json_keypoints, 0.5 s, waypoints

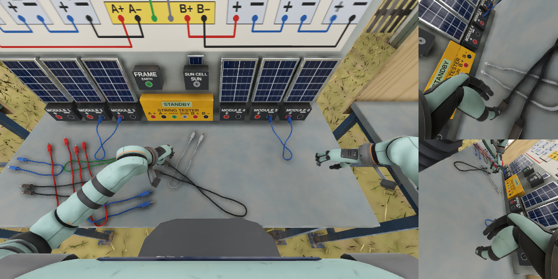R 343 -409 89, 13 -6 -99, 42 91 0, 26, tips 13 20 105, 18 59 105, 4 59 105. L 388 165 46, 15 14 -98, -81 58 -4, 26, tips 13 -20 105, 18 -58 105, 3 -58 105. Base. Head 0 54. Camera 71 -1 632, 57 0 -82, 0 -100 0
{"right": {"points": [327.5, -401.9, 207.9, 333.2, -430.4, 89.1, 353.0, -388.4, 89.1], "thumb": [12.8, 19.9, 104.7], "index": [18.3, 59.0, 105.4], "middle": [3.7, 58.9, 105.3]}, "left": {"points": [370.5, 148.7, 163.1, 369.5, 178.5, 44.7, 406.7, 152.0, 46.5], "thumb": [12.7, -20.0, 104.6], "index": [17.8, -58.4, 105.4], "middle": [3.2, -58.3, 104.9]}, "base": [0.0, 0.0, 0.000], "head": [-0.001, 0.944]}

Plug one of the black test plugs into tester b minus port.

{"right": {"points": [326.9, -402.1, 207.9, 332.7, -430.6, 89.2, 352.4, -388.5, 89.2], "thumb": [12.6, 20.2, 103.9], "index": [18.3, 59.1, 105.3], "middle": [4.5, 59.1, 105.1]}, "left": {"points": [371.1, 148.9, 128.9, 369.8, 177.8, 10.3, 407.2, 151.5, 12.3], "thumb": [12.8, -20.1, 104.6], "index": [17.7, -58.6, 105.4], "middle": [3.2, -58.2, 105.0]}, "base": [0.1, 0.0, 0.000]}
